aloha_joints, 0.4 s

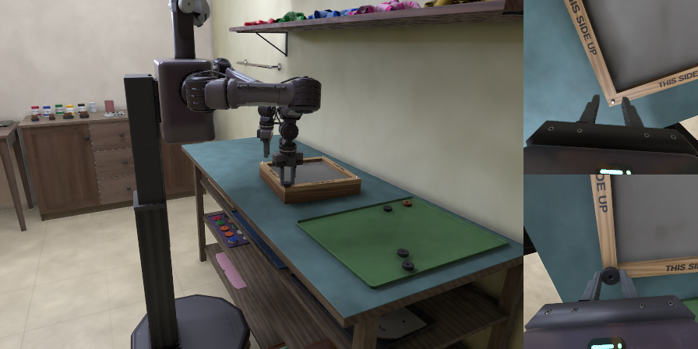R joints 91 27 -109 107 -72 -5 80, 411 -81 91, 0 0 -100, 100 -2 0, 33. L joints 99 52 -114 111 -73 -1 121, 434 233 118, 0 0 -100, -44 -90 0, 40. Torso joints 822. Base. Camera -109 -1339 608, 29 89 -34, 95 -31 0
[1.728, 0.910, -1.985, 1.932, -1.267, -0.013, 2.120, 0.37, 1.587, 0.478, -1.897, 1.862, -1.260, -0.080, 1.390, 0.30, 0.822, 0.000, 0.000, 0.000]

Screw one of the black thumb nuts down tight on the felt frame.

[1.722, 0.906, -1.995, 1.926, -1.254, -0.020, 2.117, 0.37, 1.574, 0.477, -1.900, 1.853, -1.253, -0.090, 2.279, 0.39, 0.827, 0.000, 0.000, 0.000]
